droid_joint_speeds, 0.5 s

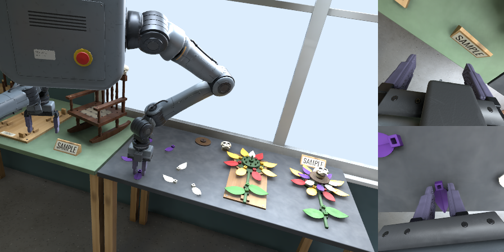R joints 33 60 -110 126 -29 -59 -39, 96 -232 17, 0 0 -100, -27 -96 0, 27. L joints -25 16 -24 132 14 -103 15, 250 170 123, 0 0 -100, 0 -100 0, 94. Torso joints 510. Base. Camera -874 -181 739, 87 -21 -45, -17 -98 13

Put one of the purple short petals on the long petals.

[0.01, 0.04, 0.00, 0.03, 0.00, 0.00, -0.01, 0.91, 0.00, 0.00, 0.00, 0.00, 0.00, 0.00, 0.00, 0.00, 0.000, 0.000, 0.000, 0.000]
